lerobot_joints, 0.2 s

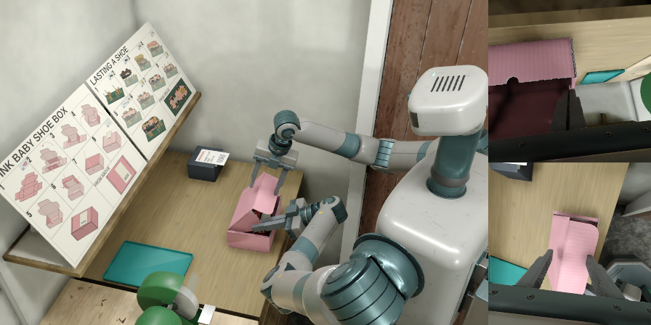R joints 44 31 -40 103 49 -101 -74, 650 -205 1063, 23 13 -96, -85 -46 -26, 70. L joints 38 -14 -83 70 -27 -107 101, 607 -112 982, 79 43 -42, -49 87 -3, 2. Torso joints 926. Base. Camera -138 740 2159, 53 -57 -63, -75 -66 -4
{"right_j1.pos": 44.0, "right_j2.pos": 31.0, "right_j3.pos": -39.5, "right_j4.pos": 103.1, "right_j5.pos": 49.2, "right_j6.pos": -100.8, "right_j7.pos": -74.2, "right_grip.pos": 55, "left_j1.pos": 38.2, "left_j2.pos": -13.7, "left_j3.pos": -82.6, "left_j4.pos": 70.5, "left_j5.pos": -27.5, "left_j6.pos": -107.4, "left_j7.pos": 101.0, "left_grip.pos": 1, "t1.pos": 925.8, "forward.pos": 0.0, "left.pos": 0.0, "turn_left.pos": 0.0}

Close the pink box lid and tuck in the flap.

{"right_j1.pos": 50.4, "right_j2.pos": 26.5, "right_j3.pos": -46.4, "right_j4.pos": 90.0, "right_j5.pos": 52.0, "right_j6.pos": -105.1, "right_j7.pos": -75.7, "right_grip.pos": 55, "left_j1.pos": 38.3, "left_j2.pos": -13.9, "left_j3.pos": -81.9, "left_j4.pos": 70.1, "left_j5.pos": -26.7, "left_j6.pos": -107.6, "left_j7.pos": 100.4, "left_grip.pos": 0, "t1.pos": 925.6, "forward.pos": 0.1, "left.pos": 0.0, "turn_left.pos": 0.0}
